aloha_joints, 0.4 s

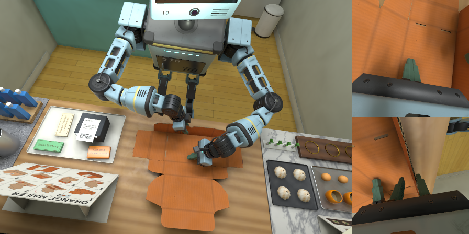R joints 107 16 -83 101 -97 72 -8, 447 73 67, -2 41 -91, -100 -2 1, 31. L joints 100 37 -77 85 -83 66 -47, 574 111 18, 2 -53 -85, -100 -3 -1, 0. Torso joints 380. Base. Camera 874 2 898, -50 1 -86, -12 99 8
[1.741, 0.638, -1.348, 1.484, -1.445, 1.150, -0.815, 0.00, 1.875, 0.273, -1.441, 1.762, -1.685, 1.260, -0.132, 0.28, 0.380, 0.000, 0.000, 0.000]

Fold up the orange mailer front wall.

[1.727, 0.624, -1.362, 1.460, -1.454, 1.147, -0.826, 0.00, 1.876, 0.271, -1.450, 1.720, -1.768, 1.216, -0.141, 0.28, 0.379, 0.000, 0.000, 0.000]
